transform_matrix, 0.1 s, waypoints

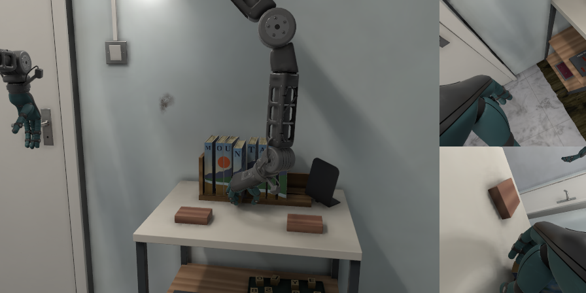R 69 -413 37, 54 -20 -82, 35 94 0, 41, tips 14 19 124, 21 74 125, 4 74 125, -12 75 122. L 171 242 246, -55 11 -83, -80 23 56, 96, tips 15 12 123, 21 -106 124, 4 -106 125, -13 -107 122. Base. Camera -1154 -115 507, 96 -17 -23, -18 -98 0
right matrix: -0.766 0.353 0.536 0.069 0.290 0.935 -0.202 -0.413 -0.573 0.001 -0.819 0.037; gripper: 0.041; thumb: 0.014 0.019 0.124; index: 0.021 0.074 0.125; middle: 0.004 0.074 0.125; ring: -0.012 0.075 0.122
left matrix: -0.252 -0.799 -0.546 0.171 -0.967 0.230 0.111 0.242 0.037 0.556 -0.831 0.246; gripper: 0.096; thumb: 0.015 0.012 0.123; index: 0.021 -0.106 0.124; middle: 0.004 -0.106 0.125; ring: -0.013 -0.107 0.122
base: 0.000 0.000 0.000

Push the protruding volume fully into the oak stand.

right matrix: -0.768 0.354 0.534 0.123 0.289 0.935 -0.204 -0.434 -0.571 -0.002 -0.821 0.044; gripper: 0.040; index: 0.021 0.075 0.125; middle: 0.004 0.075 0.125
left matrix: -0.249 -0.802 -0.543 0.172 -0.968 0.228 0.107 0.241 0.038 0.552 -0.833 0.246
